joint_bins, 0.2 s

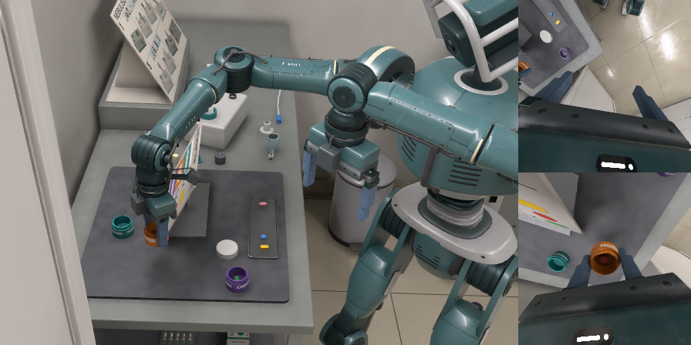R joints 95 50 -106 71 -83 80 -149, 550 -377 981, 1 -1 -100, 19 98 0, 49. L joints 122 7 -93 79 -59 97 -107, 415 -31 1227, 0 0 -100, 0 100 0, 110. Torso joints 449. Base. Camera 1088 428 1880, -58 -55 -61, -71 70 4

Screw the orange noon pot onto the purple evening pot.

127 121 131 153 123 128 111 95 128 128 128 128 128 128 128 255 128 128 128 128
